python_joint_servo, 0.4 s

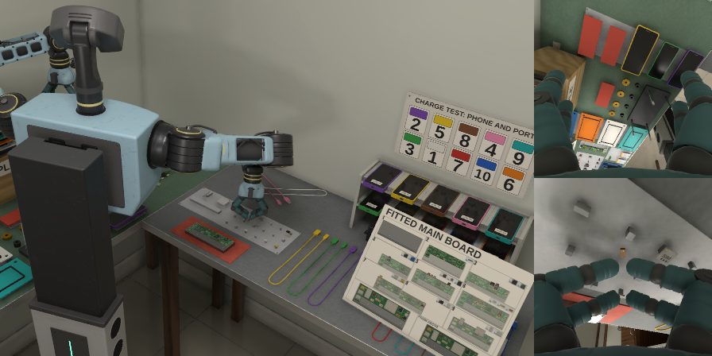R joints 74 47 -109 77 -88 73 -70, 434 -313 867, -29 -5 -96, 18 -98 0, 5, tips 19 -11 108, 19 11 109, -19 10 109, -19 -11 109. L joints 116 73 -102 113 101 -98 130, 418 320 1177, 0 0 -100, 0 -100 0, 112, tips 19 66 131, 19 -66 131, -19 -66 131, -19 66 131. Torso joints 822. Base. Camera -1015 -670 1982, 83 18 -53, 25 -96 7
right.servo_j([1.294, 0.819, -1.910, 1.341, -1.528, 1.277, -1.221])
right.gripper.move(0.005)
right.move_thumb(0.019, -0.011, 0.108)
right.move_index(0.019, 0.011, 0.109)
right.move_middle(-0.019, 0.010, 0.109)
right.move_ring(-0.019, -0.011, 0.109)
left.servo_j([2.017, 1.281, -1.788, 1.977, 1.771, -1.714, 2.268])
left.gripper.move(0.112)
left.move_thumb(0.019, 0.066, 0.131)
left.move_index(0.019, -0.066, 0.131)
left.move_middle(-0.019, -0.066, 0.131)
left.move_ring(-0.019, 0.066, 0.131)
torso.move(0.822)
base.move(0.000, 0.000, 0.000)

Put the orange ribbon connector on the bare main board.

right.servo_j([1.262, 0.791, -1.915, 1.298, -1.537, 1.251, -1.233])
right.move_middle(-0.019, 0.011, 0.109)
